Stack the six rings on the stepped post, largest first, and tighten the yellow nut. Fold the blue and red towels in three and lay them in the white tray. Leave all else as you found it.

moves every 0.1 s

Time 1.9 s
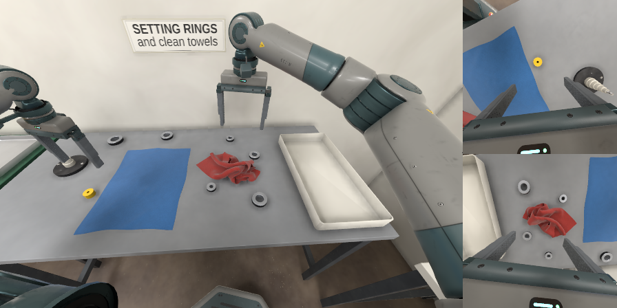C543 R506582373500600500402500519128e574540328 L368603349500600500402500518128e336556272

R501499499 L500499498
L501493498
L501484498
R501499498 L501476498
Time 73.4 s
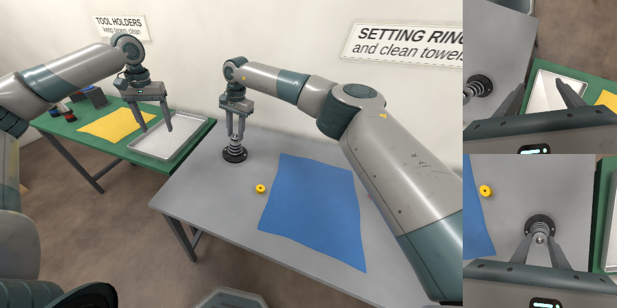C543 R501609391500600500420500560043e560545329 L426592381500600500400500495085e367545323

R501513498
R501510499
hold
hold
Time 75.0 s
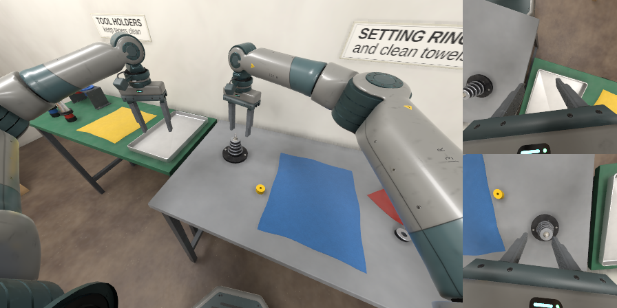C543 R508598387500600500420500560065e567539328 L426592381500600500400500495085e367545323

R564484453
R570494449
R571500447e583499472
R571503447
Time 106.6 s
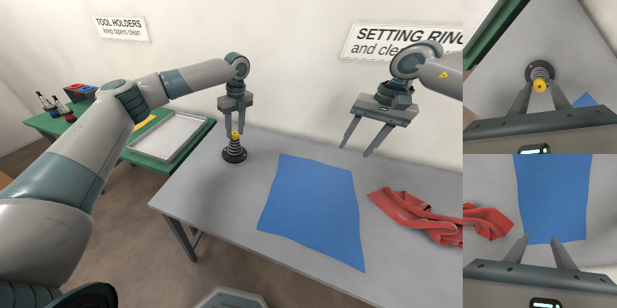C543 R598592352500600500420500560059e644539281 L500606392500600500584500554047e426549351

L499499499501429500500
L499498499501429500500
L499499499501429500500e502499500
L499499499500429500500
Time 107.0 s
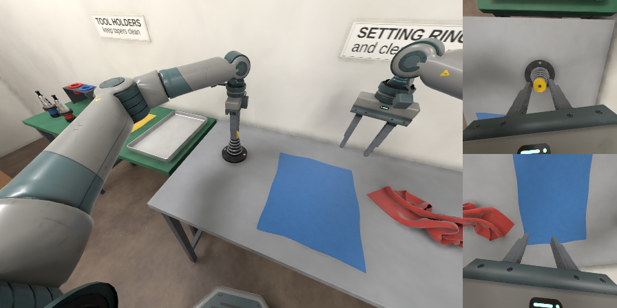C543 R598591352500600500420500560059e644539281 L500605392499600500512500599047e426548351

L499499499500429499500
L499499499500429499500
L499499499500430499500e503500501
L499499499500430500500
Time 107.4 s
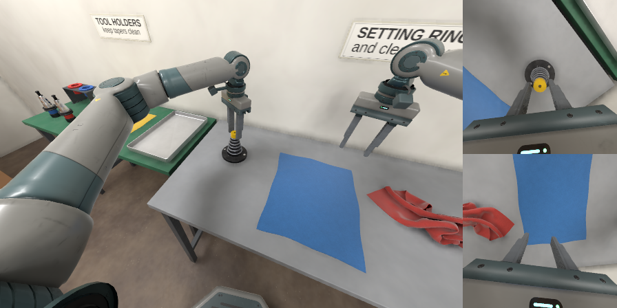C543 R598592352500600500420500560059e644539281 L500605392500600500439500579047e426548351

L499499499500429500500
L499499499500429500500e502500500
L499499499500429500500
L499499499500429500500
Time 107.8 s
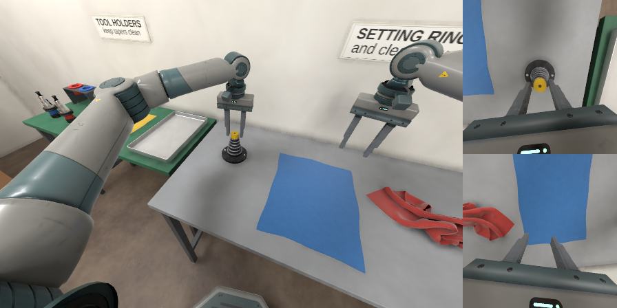C543 R598592352500600500420500560059e644539281 L500606392499600500401499512047e426548351

L499499499500429500500e503498500
L499499499501429499500
L499499499501429499500
L499499498500429499500
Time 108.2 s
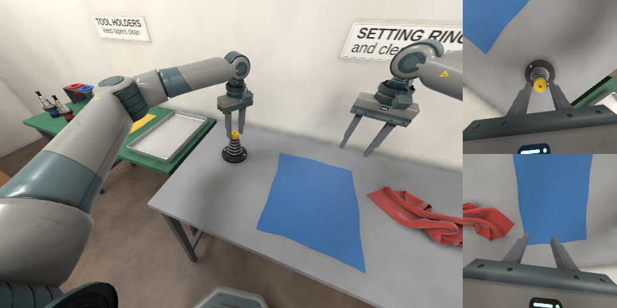C543 R598592352500600500420500560059e644539281 L500605392500600501421500439047e426547351

L499499499500429500500e503499500
L499499499500433500500
L499500499500451500500
hold
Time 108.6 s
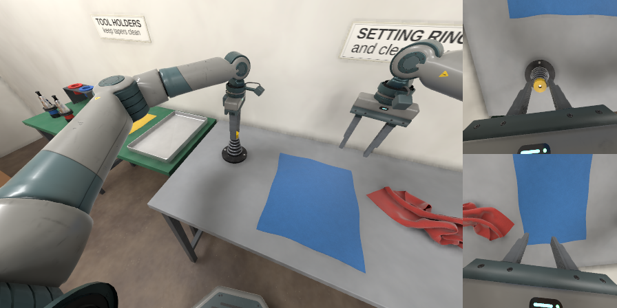C543 R598592352500600500420500560059e644539281 L500605392499600500476500403047e426547351

hold
hold
L499499499500499500500
L499499499500499500460
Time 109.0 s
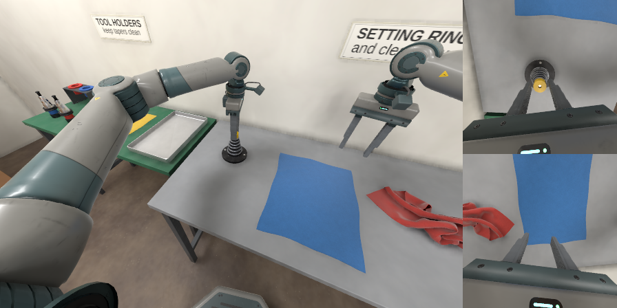C543 R598592352500600500420500560059e644539281 L500606392500600500482500402047e426547351

L499499499500500500460
L499499499500500500465
hold
L499499499500504500500
L499499499500522500500
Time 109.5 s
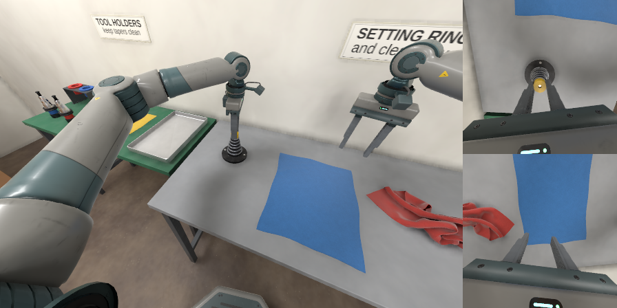C543 R598592352500600500420500560059e644539281 L500606392500600500482500402031e426547351

L499499499500543500500
L499499499500559500500e502500500
L499499499500567500500
L499499499500569500500
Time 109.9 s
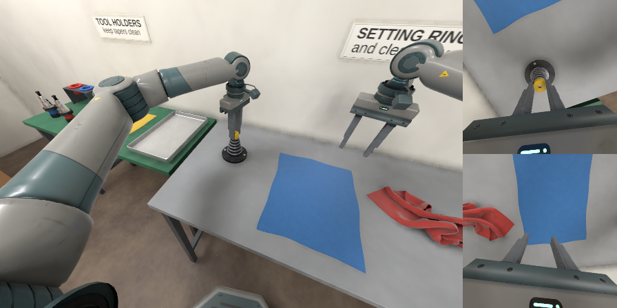C543 R598592352500600500420500560059e644539281 L500605392500600500433500425031e426547351

L499499499500570500500
L499499499500571500500e504502501
L499499499500571500500
L499499499500571500500
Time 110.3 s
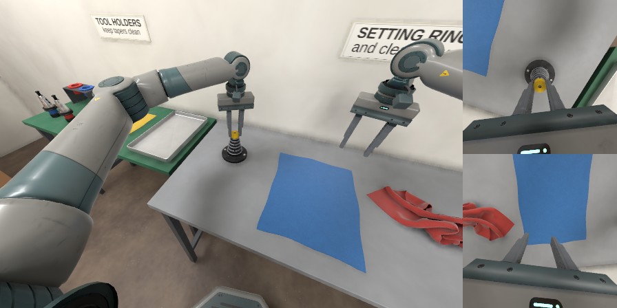C543 R598592352500600500420500560059e644539281 L500605392500600500400500494031e426547351

L499499499500571500500e503502501
L499499499500571500500
L499499499500571500500
L499499499500571501500e503500500
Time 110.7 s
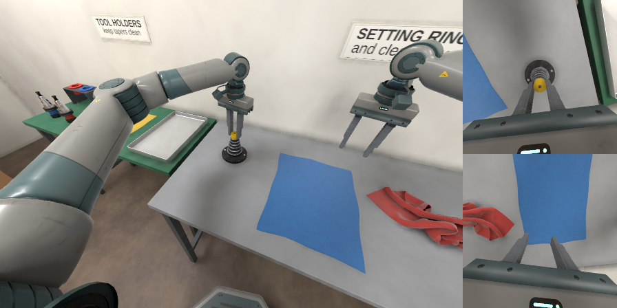C543 R598592352500600500420500560059e644539281 L500606392500600500425500566031e425549351

L499499499500571501500
L499499499500571501500
L499499499500571501500
L499499499500571501500e503501500
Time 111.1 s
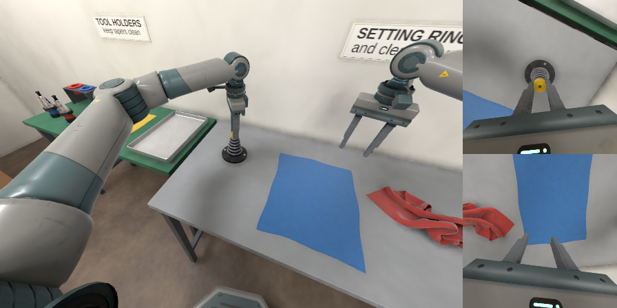C543 R598592352500600500420500560059e644539281 L500606392500600500494500600031e425549351

L499499499500571501500
L499499499500571501500
L499499499500571501500
L499499499500571501500e503501500
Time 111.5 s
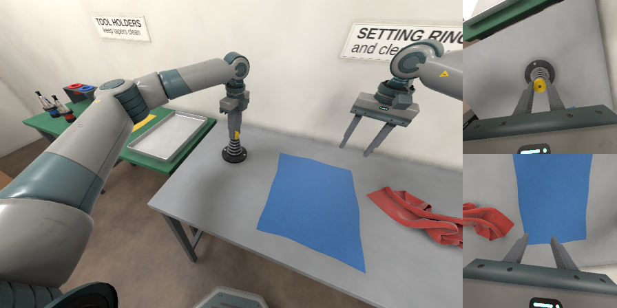C543 R598592352500600500420500560059e644539281 L500606392500600500566500575031e426549351

L499499499500571501500
L499499499500571501500
L499499499500571501500e503500500
L499499499500571501500
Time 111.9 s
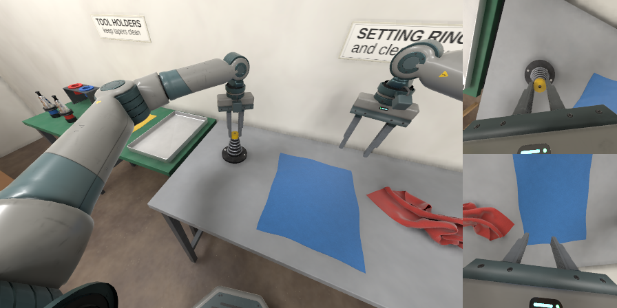C543 R598592352500600500420500560059e644539281 L500606392500600500600500506031e426550351

L499499499500571501500
L499498499500570501500
L499498499500567500500e503498500
L499498499500549500500
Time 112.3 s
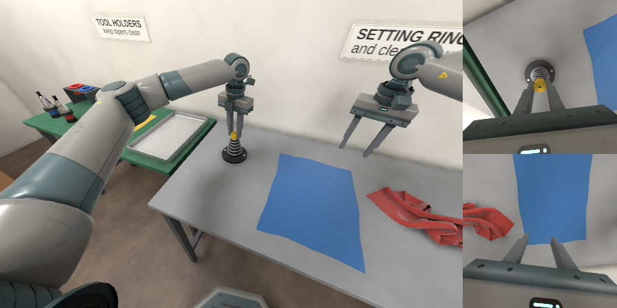C543 R598592352500600500420500560059e644539281 L500606392500600500582500442031e426550351

hold
hold
L499498499501504500500
hold
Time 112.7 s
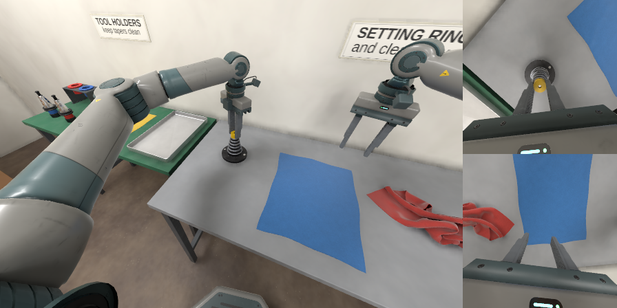C543 R598592352500600500420500560059e644539281 L500605391500600500558500419031e426548351

hold
hold
L499498499500500500516
hold
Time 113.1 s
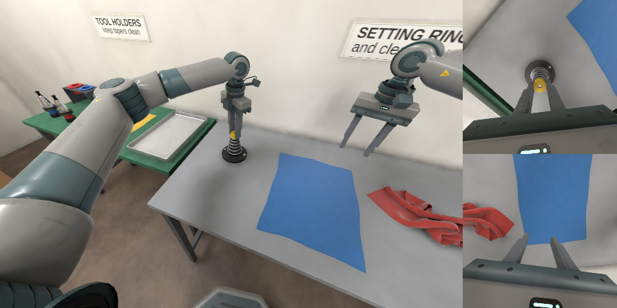C543 R598592352500600500420500560059e644539281 L500605391500600500558500418045e426548351

hold
hold
L499500499501488500500
L499500499501467500500
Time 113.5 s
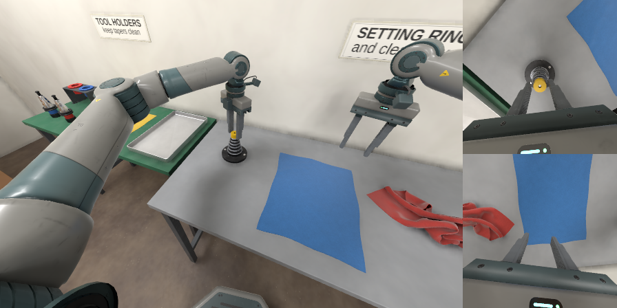C543 R598592352500600500420500560059e644539281 L500605392500600500560500420047e426548351

L499499499501448500500
L499499499500436500500
L499499499500431500500e503499500
L499500499500430500500
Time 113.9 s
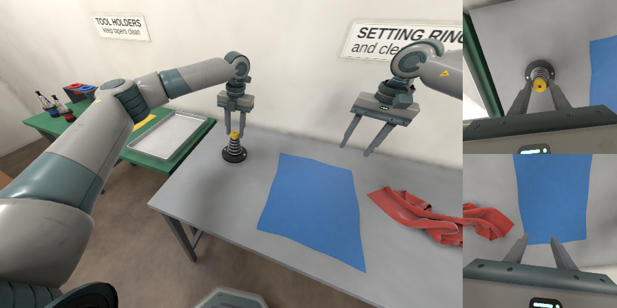C543 R598592352500600500420500560059e644539281 L500605392500600500595500470047e426549351

L499499499500429500500
L499499499500429500500
L499499499500429500500
L499499499501429500500e501500500
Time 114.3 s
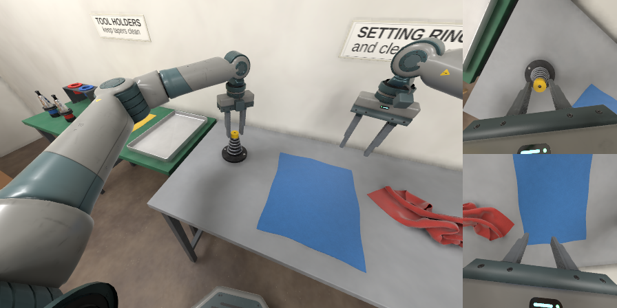C543 R598591352500600500420500560059e644539281 L500605392500600500589500546047e426548351

L499499499501429500500
L499499499501429500500
L499500499500429499500e501500500
L499499499500429499500
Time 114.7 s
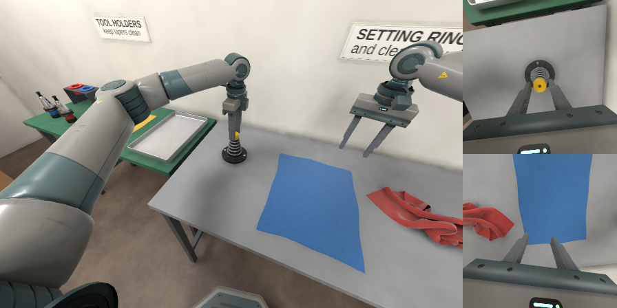C543 R598593352500600500420500560059e644539281 L500606392500600500530500595047e426549351

L499499499500429499500
L499498499500429500500e503499500
L499499499500429500500
L499499499500429500500
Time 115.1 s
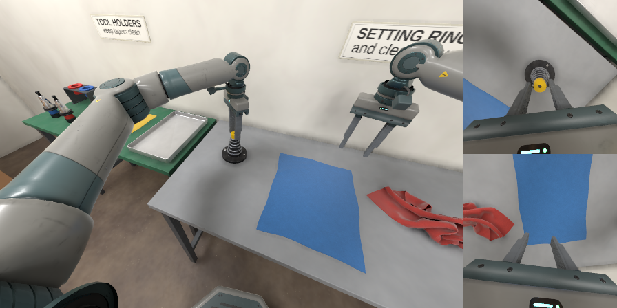C543 R598592352500600500420500560059e644539281 L500606392500600500454500589047e426548351

L499499499500429500500e503498500
L499499499500430500500
L499499499500430500500
L499499499500429499500
